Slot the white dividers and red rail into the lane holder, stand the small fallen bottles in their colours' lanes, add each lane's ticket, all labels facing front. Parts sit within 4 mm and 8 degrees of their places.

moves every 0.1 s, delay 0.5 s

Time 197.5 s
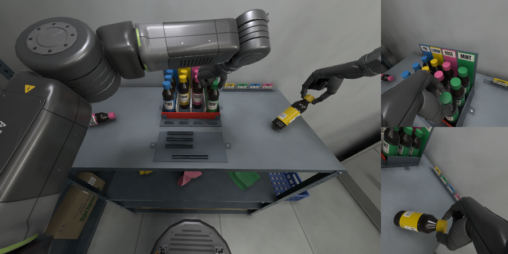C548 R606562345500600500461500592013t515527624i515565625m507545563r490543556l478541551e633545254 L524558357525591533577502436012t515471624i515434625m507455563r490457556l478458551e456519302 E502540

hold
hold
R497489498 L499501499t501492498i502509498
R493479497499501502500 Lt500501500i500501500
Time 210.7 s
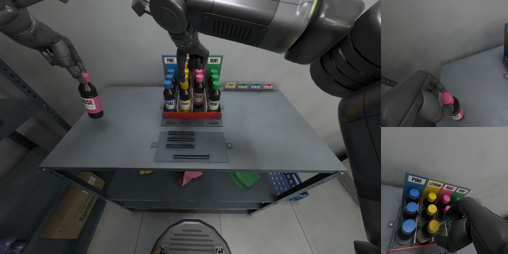C548 R500547354489599509547498588021t515521624i515571625m507544567r490542558l479540553e566512296 L425542339507600503538500407012t517473624i516435626m506455563r490457556l478458551e378525264 E502540

R550513523504489503500m500500502r500500501 L560497496503495495500e537480524
R541527541503490503500 L562498498503495495500e541482525
R530537552502492503500l501500501 L561498499503495494500e543483523
R525539555503493502500l501500501 L559499499503496494500e547485522
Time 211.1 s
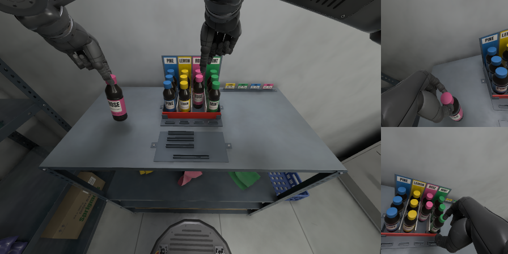C548 R515532339485598512540495592022t515521624i515572625m507544571r490540565l478539557e586507288 L447541335513599507544500410012t516473624i516435626m506455563r490457556l478458551e386519273 E502540

R523540555503493502500 L558498499503495494500e548487520
R522540555503493503500 L558498502503495495500e552488518
R523540555503493503500 L556498508503495495500
R522541556503493503500 L551499517504495495500
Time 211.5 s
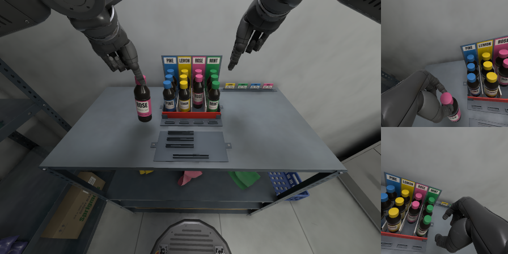C548 R533535347479597514526492596022t515521624i515573625m506544574r490540566l478539559e605519283 L472540334519597512550501414012t515473624i515435626m506455563r490457556l478458551e403510284 E502540

R522540557504493503500e491527514 L539499530504494494500
R521540557503494503500e485525516 L527499539505494494500
R521540556503494503500 L513499540504495495500
R519539554503494502500 L504499532503497497500
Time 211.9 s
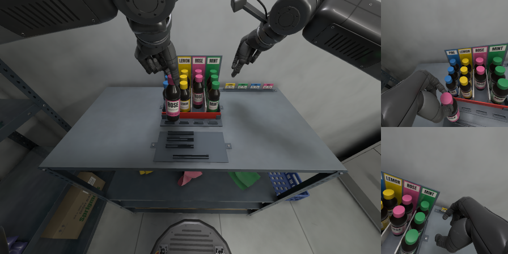C548 R542550367475596514517490598022t515521624i515573625m506544574r490540566l479539559e607531286 L494540335525595517556500417012t515472624i515435626m506455563r490457556l478458551e422505291 E502540

R517533546503494502500 L498498519
R512524535503496502500
R506513520
R501504508
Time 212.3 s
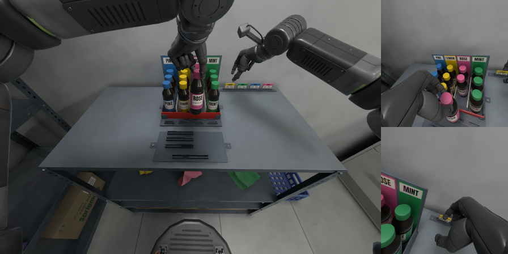C548 R549564386470594515510488599022t515521624i515573625m506544574r490540566l479539559e604538290 L508540344529593522561500421012t515472624i515435626m506455563r490457556l478458551e433506294 E502540

R499499501501500500500
L499498499
hold
hold
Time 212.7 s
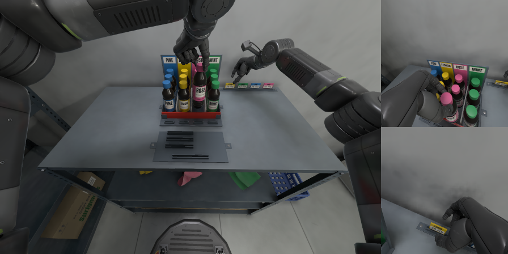C548 R557578404466593515502485599022t515521624i515573625m506544574r490540566l479539559e592548298 L509540353531592525563500423012t515472624i515435626m506455563r490457556l478458551e436508296 E502540

hold
hold
R497498497 L497499498
hold
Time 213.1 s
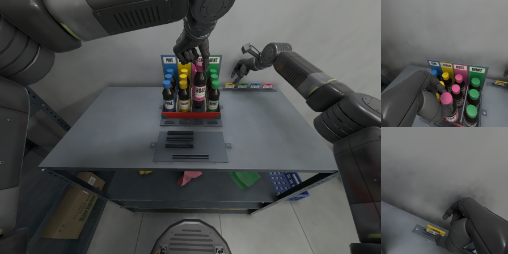C548 R557578406466593515502484599022t515521624i515573625m506544574r490540566l479539559e591548298 L509540353531592525563500423012t515472624i515435626m506455563r490457556l478458551e436508296 E502540

R497498498
hold
hold
hold
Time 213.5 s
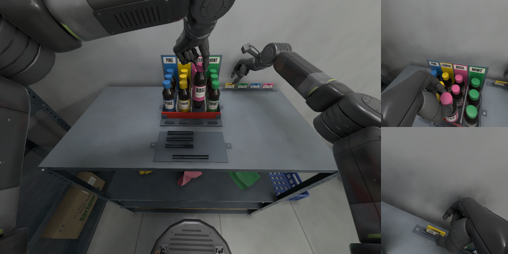C548 R557578406466593515502484599022t515521624i515573625m506544574r490540566l479539559e591548298 L509540353531592525563500423012t515472624i515435626m506455563r490457556l478458551e436508296 E502540

R499503498t500504500i500496500 L498498499501503499500
R498508498500499500500t500505500i500495500 L498498500502507498500
R499513498i500495500 L498499501503512498500e483505500
R498513498t500504500i500495500 L498500502503515498500
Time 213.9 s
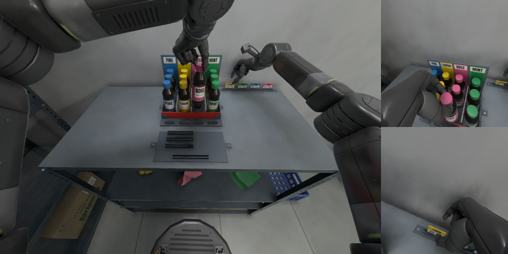C548 R557578406466593516502484599022t515521624i515573625m506544574r490540566l479539559e591548298 L509540353531592525563500423012t515472624i515435626m506455563r490457556l478458551e436508296 E502540

R499511498t500501500i500497500 L498504503503515498500
R499508498t501507499i501492498m500500499r500500498l500500499 L499508503502512498500
Rt501500500i500498500m500500501r500499500l500500501 L499510503
Rt501506499i501494499m500500499r500500499l500500499 L499510502500503499500
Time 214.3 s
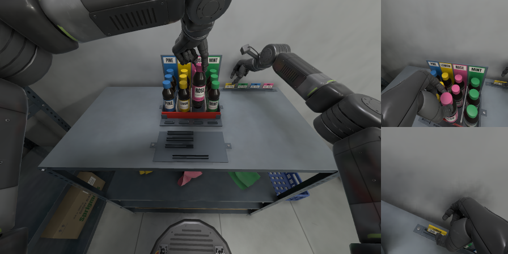C548 R556580406466593515501484599017t515525624i515569625m506544574r490540566l479539559e591550298 L509540354533591525559501419012t515472624i515435626m506455563r490457556l478458551e432509296 E502540

Rt499498501i499503501m500500501r500500501l500500501 L499506500
R499499498
hold
Rt500499500
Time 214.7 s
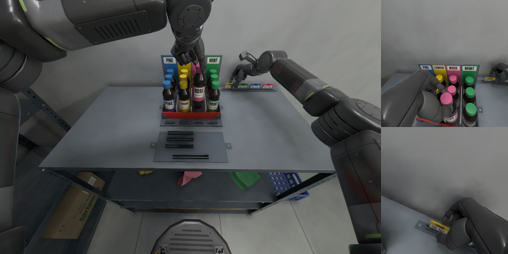C548 R556585406466593515501484599009t515529624i516563625m506544573r490540565l479539559e592552298 L509543355539589522544502410012t515472624i515435626m506455563r490457556l478458551e426513297 E502540

hold
Rt500506500i500495500 L499501499t501484496i502516495
R499500499 L500506500t501485496i502515495
Ri501494500 L500514501t501486496i502514496
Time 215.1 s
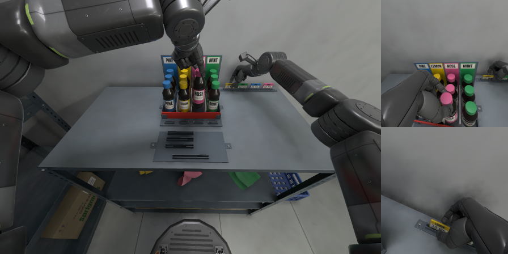C548 R556585406466593515501484599010t515529625i515564625m506544574r490540566l478539560e592552298 L509545355540589521543502410012t515472624i515435626m506455563r490457556l478458551e426514297 E502540

Rt500505500i501494500 L500520501t501487496e500508504
Rt500505500i501495500 L500522501i502513496e499507503
Rt500505500i500494500 L499518500t501487497e499507503
Rt500505500i500494500 L499512499
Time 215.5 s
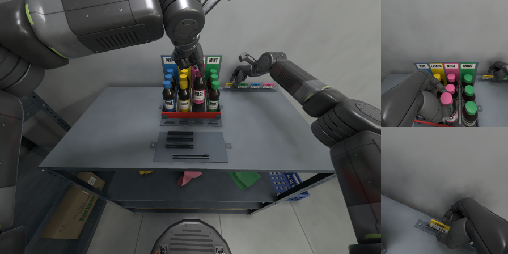C548 R556585406466593515501484599008t515530625i515563626m506544574r490540566l478539560e592552298 L509546356540589521543502410012t515473624i515435626m506455563r490457556l478458551e426515298 E502540

Rt500506500 Li502512497
Rt500504498i501495498 Lt502487497
Rt501509497i502492497m500500498r500500498l501500498 L499498499
Rt501513494i502489495m500500497r500500497l501500497
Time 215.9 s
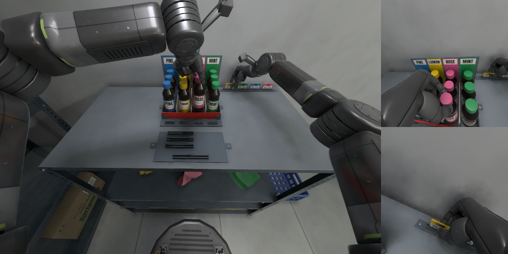C548 R556586406466593515501484599000t515537625i516556626m506544574r490540566l478539560e591552298 L509554356540589521543502410013t514473624i515435625m506455563r490457556l478458551e425518299 E502540

Rt501515494i501492496m500500497
Rt501514495m500500497r500500497l501500497
R499498498i501494497m500500497r500500497
R500494498 L499499499
